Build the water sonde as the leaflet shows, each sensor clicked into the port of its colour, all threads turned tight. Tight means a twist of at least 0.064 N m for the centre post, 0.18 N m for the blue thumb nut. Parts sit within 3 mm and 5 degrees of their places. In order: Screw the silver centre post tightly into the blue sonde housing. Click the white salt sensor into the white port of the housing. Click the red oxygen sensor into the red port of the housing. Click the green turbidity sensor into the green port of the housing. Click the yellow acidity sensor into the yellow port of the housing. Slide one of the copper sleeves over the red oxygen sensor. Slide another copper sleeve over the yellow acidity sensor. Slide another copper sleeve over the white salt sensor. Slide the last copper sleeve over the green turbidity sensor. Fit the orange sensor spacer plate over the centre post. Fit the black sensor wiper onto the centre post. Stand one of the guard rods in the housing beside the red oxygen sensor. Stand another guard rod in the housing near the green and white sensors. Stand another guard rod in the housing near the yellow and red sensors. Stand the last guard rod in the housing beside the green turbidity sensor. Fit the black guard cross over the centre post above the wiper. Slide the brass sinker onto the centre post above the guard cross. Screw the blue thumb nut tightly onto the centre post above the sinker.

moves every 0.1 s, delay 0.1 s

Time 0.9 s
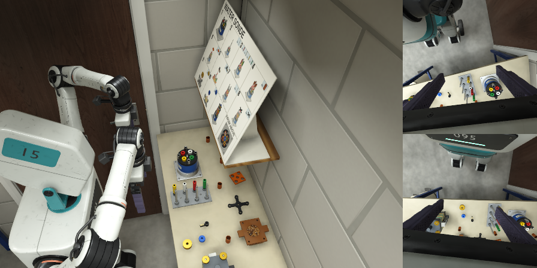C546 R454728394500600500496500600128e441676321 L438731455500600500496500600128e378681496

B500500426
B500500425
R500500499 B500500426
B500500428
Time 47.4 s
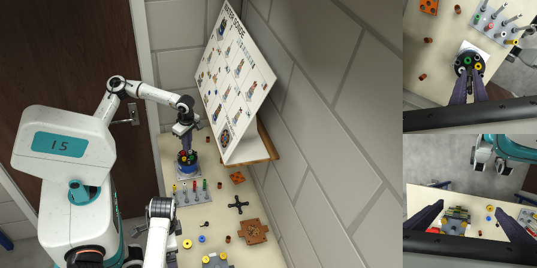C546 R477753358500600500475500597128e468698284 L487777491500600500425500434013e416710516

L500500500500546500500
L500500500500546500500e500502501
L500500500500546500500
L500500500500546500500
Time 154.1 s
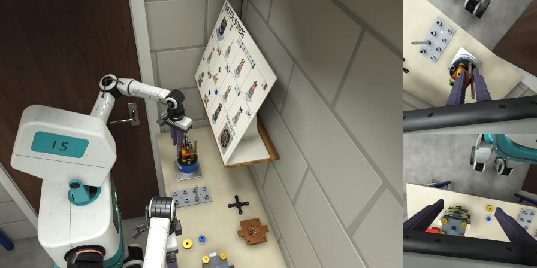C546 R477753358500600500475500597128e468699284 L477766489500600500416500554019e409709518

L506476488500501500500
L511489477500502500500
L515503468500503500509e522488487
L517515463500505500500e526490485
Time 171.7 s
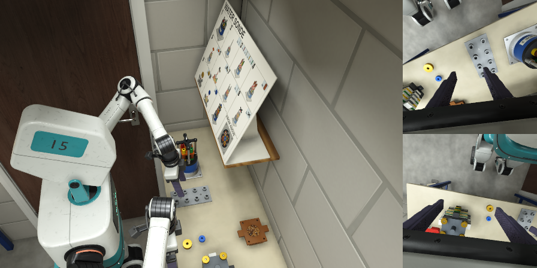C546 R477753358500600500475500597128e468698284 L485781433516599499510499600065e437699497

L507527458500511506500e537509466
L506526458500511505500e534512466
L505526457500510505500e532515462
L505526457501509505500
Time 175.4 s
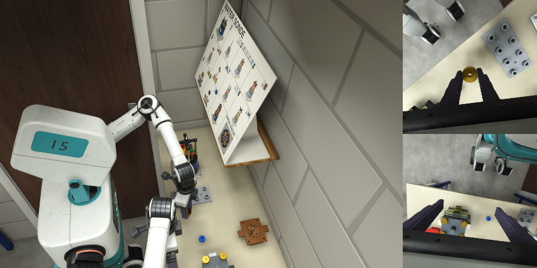C546 R477753358500600500475500597128e468699284 L489791423501600500525500597036e451706486

L498470546501485501500e471488529
L498469545501484500500e470489527
L498468544501484500500e471491524
L498468544500484501500e472493521
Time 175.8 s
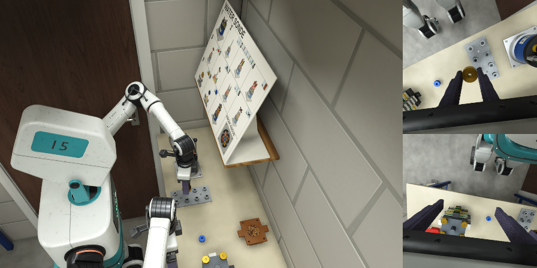C546 R477753358500600500475500597128e468698284 L488777443501600500501500600036e437701498

L498469545500484500500e472495519
L498470546501484500500e474496516
L499471547501484500500e476497513
L500473547501484500500e479499512
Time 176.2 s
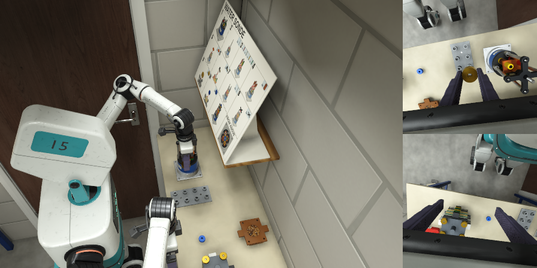C546 R477753358500600500475500597128e468699284 L487764464500600500476500597036e425700506

L500475548501486500500e481500510
L500479548500488500500e484500508
L499483544500490500500
L500489535501492500500
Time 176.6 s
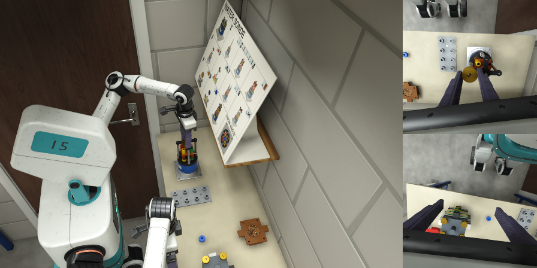C546 R477753358500600500475500597128e468699284 L487754484500600499458501591036e417700511

L500499522
L500504511501498500500
hold
L500500501
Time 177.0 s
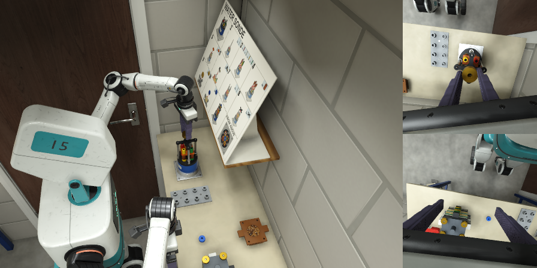C546 R477753358500600500475500597128e468699284 L487755491500600500454500589036e416702512

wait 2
L501502500
L501505500
L500508500
L500511500
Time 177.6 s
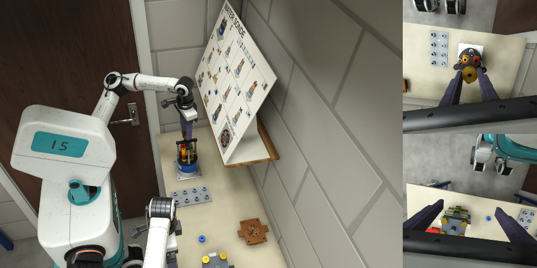C546 R477753358500600500475500597128e468699284 L487756491500600500454500589036e416703513

L500513500
L500513500
L500511500
L500507500
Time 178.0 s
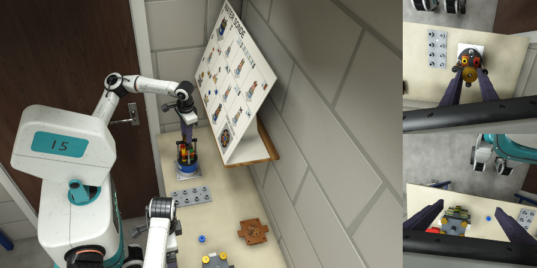C546 R477753358500600500475500597128e468699284 L487762491500600500454500589036e416705514

L500503500
hold
hold
L500500500500500500510
hold
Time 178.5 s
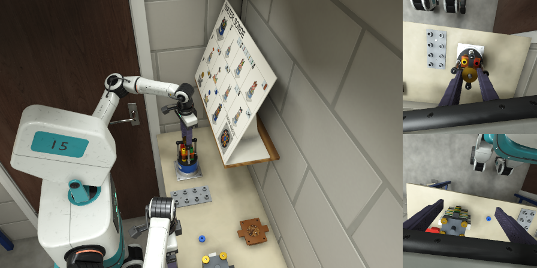C546 R477753358500600500475500597128e468699284 L487763491500600500454500589036e416705514

hold
hold
L500498499
L500488497
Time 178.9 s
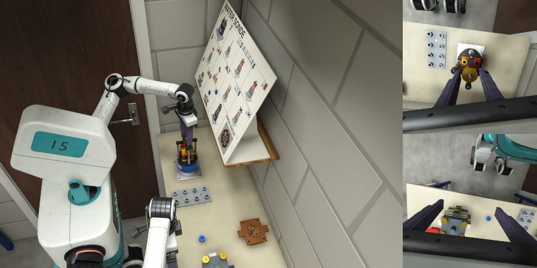C546 R477753358500600500475500597128e468699284 L487763491500600500454500589046e416705514

L501477493e504487492
L504475483500498500500
L507481471500497501500
L509495461500496500500
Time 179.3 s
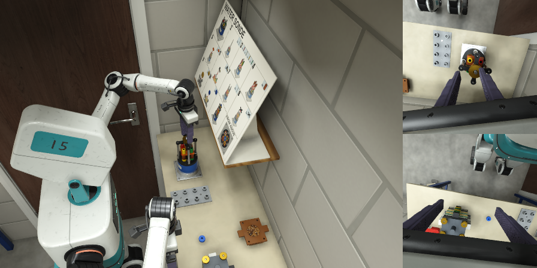C546 R477753358500600500475500597128e468698284 L489754483500600500452500588046e420699509

L509510455500495500500
L509518453500495500500e520493483
L509523455500495500500e521494482
L508526457499494500500e521498484
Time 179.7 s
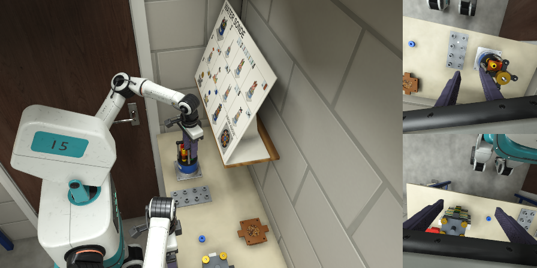C546 R477753358500600500475500597128e468699284 L493760463500600501445499584046e429696502

L507529458499493500500
L507530459499493499500
L506531460499493499500
L506531461500493500500
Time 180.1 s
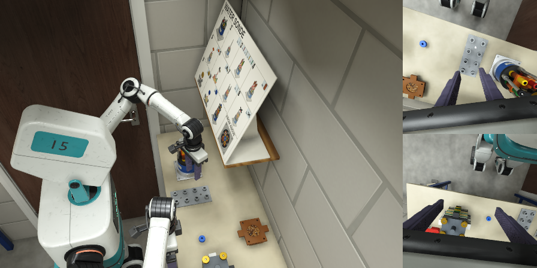C546 R477753358500600500475500597128e468698284 L496774445500600500436500577046e439698494

L506532461500494500500e524504475
L506532460499494499500e523505473
L507531460499493499500e523508472
L508530460499494500500e524511469
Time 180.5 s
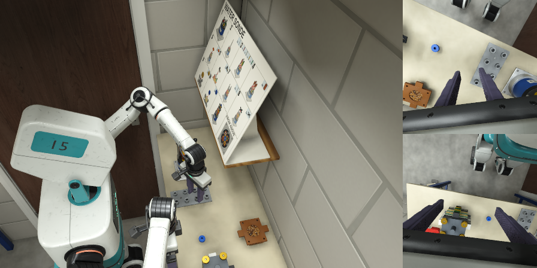C546 R477753358500600500475500597128e468699284 L498788427500600501429500570046e450700481

L508530460500494500500
L508529459500494499500
L509528459499495499500
L509525463499496499500
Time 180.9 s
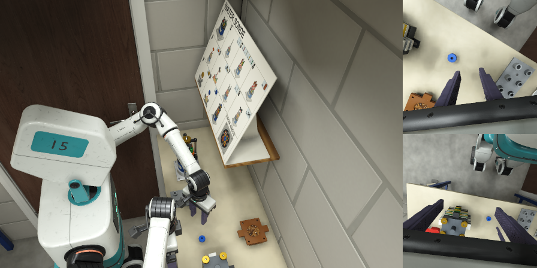C546 R477753358500600500475500597128e468698284 L502801409500600500423499564046e460707465

L508522469500497500500
L505517479500498500500
L503513488499499499500
L502507495
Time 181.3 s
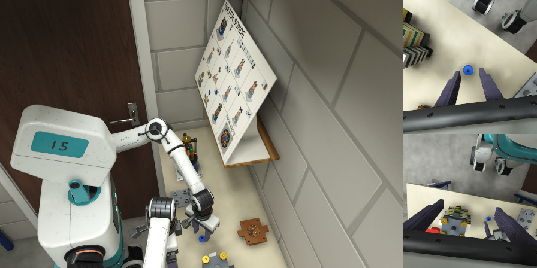C546 R477753358500600500475500597128e468698284 L504809399500600500421499561046e464714456

hold
hold
L500506501
L500512500
